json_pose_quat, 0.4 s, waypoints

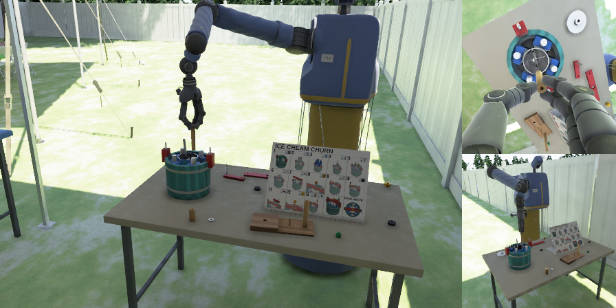R 830 -547 337, -5 2 -100, -91 40 5, 4, tips 0 -13 176, 15 14 178, -15 12 177. Base. Camera 2351 189 822, -88 -32 -35, -34 94 1
{"arm": {"position": [0.830, -0.547, 0.337], "rotation": [0.017, 0.546, -0.838, -0.021], "gripper": 0.004, "thumb": [0.000, -0.013, 0.176], "index": [0.015, 0.014, 0.178], "middle": [-0.015, 0.012, 0.177]}, "base": [0.000, 0.000, 0.000]}

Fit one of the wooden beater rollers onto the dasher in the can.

{"arm": {"position": [0.830, -0.548, 0.322], "rotation": [0.016, 0.550, -0.835, -0.022], "gripper": 0.000, "thumb": [0.000, -0.004, 0.172], "index": [0.015, 0.006, 0.175], "middle": [-0.015, 0.006, 0.176]}}
